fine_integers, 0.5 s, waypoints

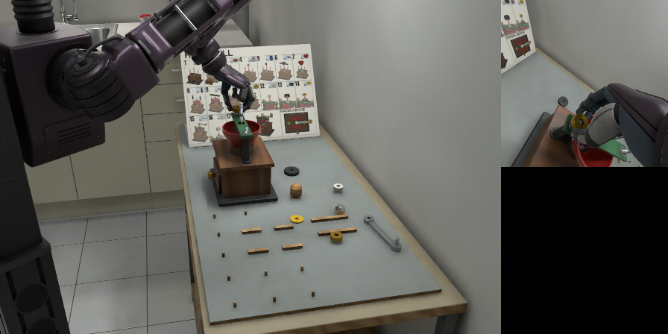R 509 -35 210, 0 -1 -100, 71 -70 1, 20, tips 12 22 104, 21 54 105, 5 54 105, -8 36 47, -18 35 43. Base. Camera -318 -889 656, 63 62 -46, 70 -72 0
50915,-3549,21006,28929,12046,-54,1955,1248,2178,10430,2071,5350,10541,473,5436,10483,-828,3556,4699,-1840,3479,4292,0,0,0

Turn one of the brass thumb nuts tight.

50817,-3649,21063,29003,11936,-49,490,1299,3751,9971,1829,4607,10246,468,4918,10281,-833,3561,4675,-1812,3482,4295,2,-4,1
